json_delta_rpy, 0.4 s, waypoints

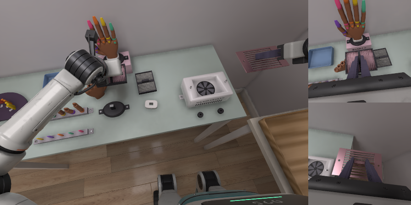R 605 -287 172, 57 7 -82, 12 -99 0, 43. L 580 344 165, 57 5 -82, 10 -100 1, 9. Camera 214 187 642, 42 -2 -91, -7 -100 -2

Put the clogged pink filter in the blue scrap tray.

{"right": {"position": {"x": -0.1, "y": -0.1, "z": 0.5}, "grip": 0.26}, "left": {"position": {"x": 28.9, "y": 141.6, "z": 0.3}, "rotation": {"roll": 0.0, "pitch": 0.0, "yaw": -0.5}, "grip": 0.00}}
